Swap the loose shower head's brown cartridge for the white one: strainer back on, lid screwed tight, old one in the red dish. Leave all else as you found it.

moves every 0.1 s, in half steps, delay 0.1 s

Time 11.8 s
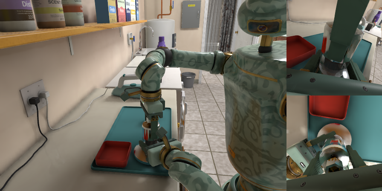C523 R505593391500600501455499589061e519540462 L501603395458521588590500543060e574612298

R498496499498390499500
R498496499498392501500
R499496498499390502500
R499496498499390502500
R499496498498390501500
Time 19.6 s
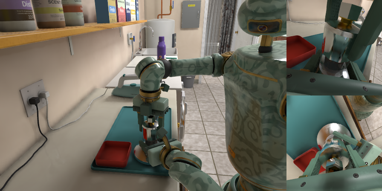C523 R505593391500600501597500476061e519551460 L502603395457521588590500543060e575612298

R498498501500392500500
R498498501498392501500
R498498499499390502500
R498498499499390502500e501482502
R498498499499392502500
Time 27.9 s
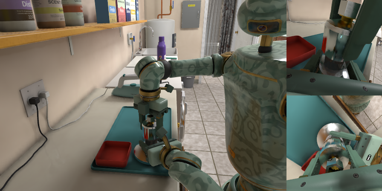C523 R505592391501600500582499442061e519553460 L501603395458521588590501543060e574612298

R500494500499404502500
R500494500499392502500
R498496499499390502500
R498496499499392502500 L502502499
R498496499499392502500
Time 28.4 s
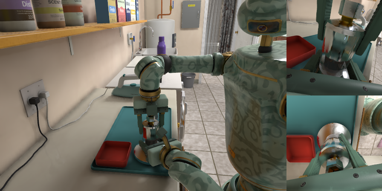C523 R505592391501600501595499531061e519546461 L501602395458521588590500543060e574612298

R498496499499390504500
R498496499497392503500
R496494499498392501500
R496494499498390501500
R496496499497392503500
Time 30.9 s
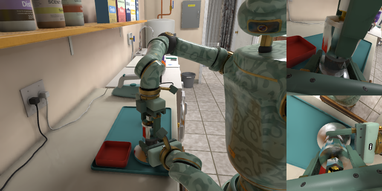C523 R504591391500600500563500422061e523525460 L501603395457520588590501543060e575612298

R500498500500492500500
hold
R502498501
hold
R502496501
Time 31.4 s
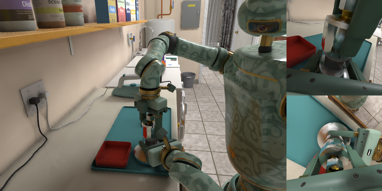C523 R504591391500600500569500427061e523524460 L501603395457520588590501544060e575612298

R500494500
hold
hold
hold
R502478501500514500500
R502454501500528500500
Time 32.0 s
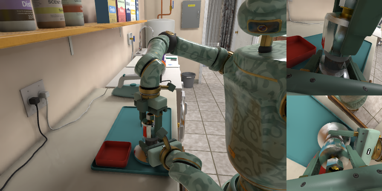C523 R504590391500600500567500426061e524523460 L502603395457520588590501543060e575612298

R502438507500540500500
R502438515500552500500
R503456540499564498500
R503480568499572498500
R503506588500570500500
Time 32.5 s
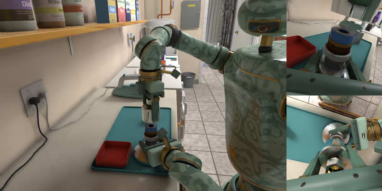C523 R505576397500600499524499403061e527517469 L502603395457520588590501543060e575612298

R505526597502570501500
R505544589501572498500
R503560576501576498500
R503580547501574498500
R503594520501570498500
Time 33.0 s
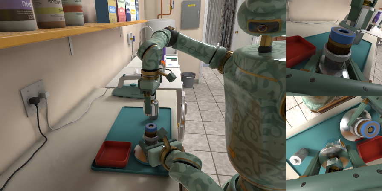C523 R506588420500600499455500410061e528525489 L502603395457520588590501543060e575612298

R500598506500562500500
R501592502500554500500
R502568501500544500500
R500538500499532502500
R500516500499518502500
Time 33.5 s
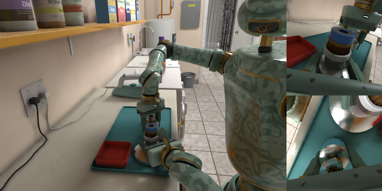C523 R506611421501600500417500444061e525538489 L502603395457520588590501544060e575612298

R502504501500506500520
hold
hold
hold
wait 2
R500476500496514501500
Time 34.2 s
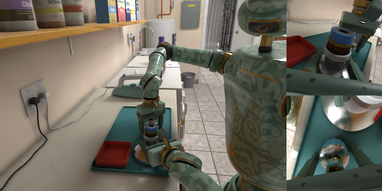C523 R506612421500600500414500448081e525539489 L502603395457520588590501544060e575612298

R498450499489530503500
R500428500482540503500
R499414498479550502479
R499412483476558503500
R498418464476564503500
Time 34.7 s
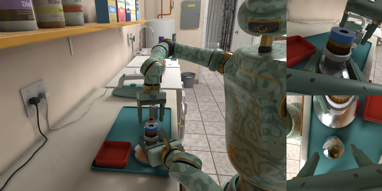C523 R505595420495599486402492483061e530534498 L502603395457520588590501543060e575612298

R497436439476566505500
R496454413474566505500
R498464399474564505500
R497474401474562503500
R498498422474562503500
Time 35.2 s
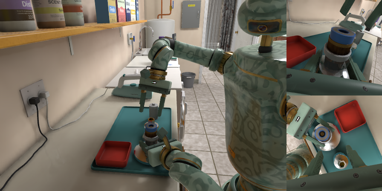C523 R504581399476593472411491545060e525532485 L502603395457520588590501544060e575612298

R497522447476560505500
R499536475480548505500
R500536494487532502500
R502520501493514502500
R502506501498504501500
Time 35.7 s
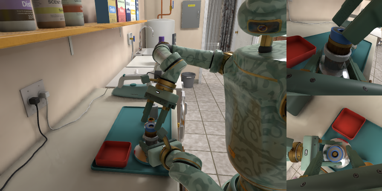C523 R504587389461587470439500579060e522538479 L502603395457520588590501543060e575612298

hold
hold
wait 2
R501500502
R503502505500500500478
hold
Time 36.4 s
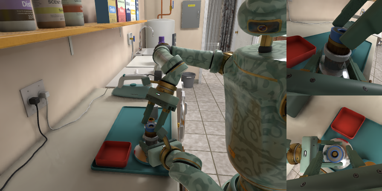C523 R504587390460587470439500580060e522538479 L502603395457520588590501543060e575612298

hold
hold
R500496500
R502478501500502500497
R499460504500508500500
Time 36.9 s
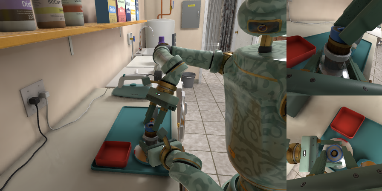C523 R504586390460587470440500580040e522537479 L502603395457520588590501543060e575612298

R491452516500512500500
R482458532500516500500
R468492553500518500500
R457528569500518500500
R455546576502518501500
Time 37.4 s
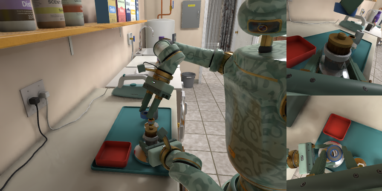C523 R497581401456587476453500588040e525535487 L502603395457520588590501543060e575612298

R455550576502516501500
R455552576500516500500
R455550576500516500500
R455550576502518501500
R455550576502518501500
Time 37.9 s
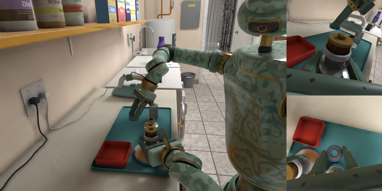C523 R484596422453587484467500594040e530544501 L502603395457520588590501543060e575612298

R455550576500516500500
R456550573499514502500
R467550557499514502500
R478548539502514501500
R490538520502510501500
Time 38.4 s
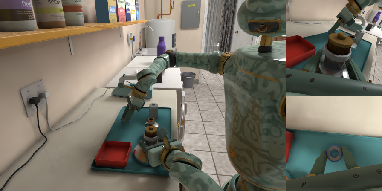C523 R474610439451587491481500598040e535553508 L502603395457520588590501543060e575612298

R499526504500506500500
R502512501
R500504500500500500521
hold
hold
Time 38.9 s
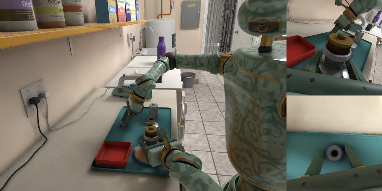C523 R473614440451587492483500599061e534555508 L502603395457520588590501543060e575612298

hold
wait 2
R504480495499496502500
R510460488499492502500
R522448469500490500500
R532444447500486500500
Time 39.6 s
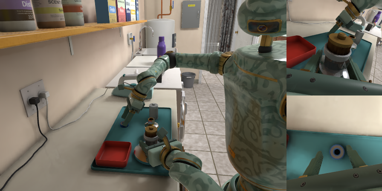C523 R476606436451586489478500598061e534551508 L502603395457520588590501543060e575612298

R538446434499484502500
R544450427500486500500
R546452426500486500500
R545450425499484502500e479464458
R543452429498486499500e481464457
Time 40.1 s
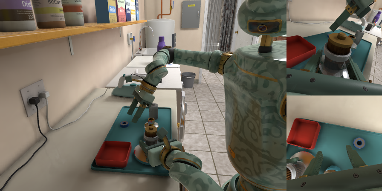C523 R488592417452586482464499593061e528543498 L502603395457520588590501543060e575612298

R546452428498486499500
R546452426500484500500
R545454425500484500500
R545462425498482501500
R543480431498482501500
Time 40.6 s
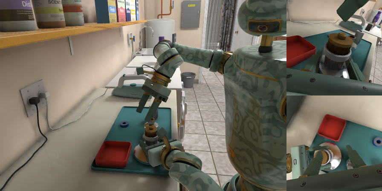C523 R500580396455585475451500587061e524535483 L502603395457520588590501543060e575612298

R530524455499482502500
R512562479499484502500
R504564495498488499500
R502544501498492499500
R502522501
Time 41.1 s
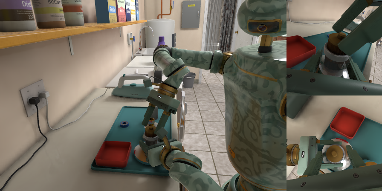C523 R504591390458585468440500580061e521542480 L502603395457520588590501543060e575612298

R502506501500498500500
hold
hold
R500498500500500500478
hold
hold
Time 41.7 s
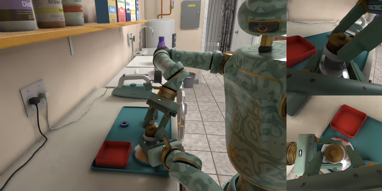C523 R504592390458585468439500579043e521543480 L502603395457520588590501543060e575612298

hold
R500498500
R500486500500500500496
R500472500
R500456500
R502442499
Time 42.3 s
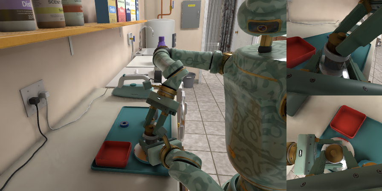C523 R504590390459586469439500579042e522541479 L502600395458519588590500543060e574612298

R502432499
R502430501
R507412504
R507418504
R506446502
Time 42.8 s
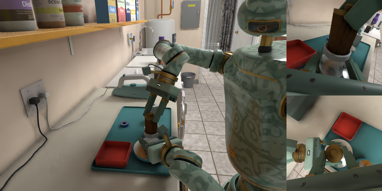C523 R504575390459585468439500579042e523532480 L502601395458520588590501543060e574612298

hold
hold
hold
R484500499500502500500
R463496498500504500500
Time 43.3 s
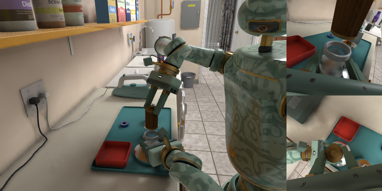C523 R503572390457585468440500580042e524531480 L502603395458521588590500543060e575612298

R439510495500506500500
R417526491500506500500
R407532490500506500500
R407536492500506500500
R417548493499506502500
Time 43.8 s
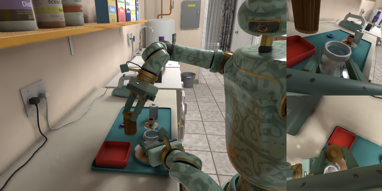C523 R481578388457585471444500583042e521537474 L502603395458521588590500543060e575612298

R429562492499506502500
R457576496499506502500
R484580499499506502500
R498562501
R502538501500502500500
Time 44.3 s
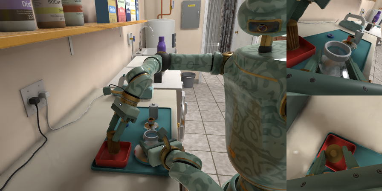C523 R470597386455585472448500586042e519549470 L502603395458521588590500543060e575612298

R502520501
R497528497500502500521
hold
hold
hold
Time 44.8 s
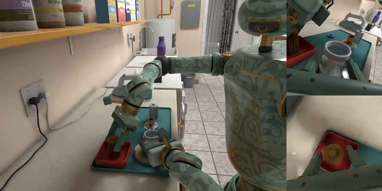C523 R470602386455585473449500586063e519552469 L502603395458520588590500543060e575612298

hold
hold
R500480500500502500500
R502456501501506498500
R505436506501510498500
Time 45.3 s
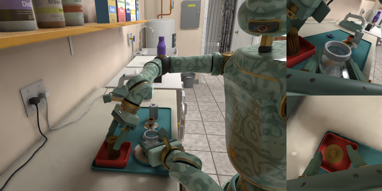C523 R470598386454585474451500587063e519549469 L502603395458520588590500543060e575612298

R510430517501512498500
R523444542501514496500
R537462565501514496500
R544482579501514496500
R548498585501514496500
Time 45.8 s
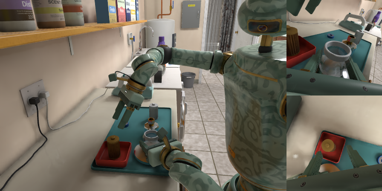C523 R478585399453586481463501593063e522539480 L502603395458520588590500543060e575612298

R550504587503514497500
R550504587503514497500
R551504590502514494500
R551504590502514494500
R550502587501514496500
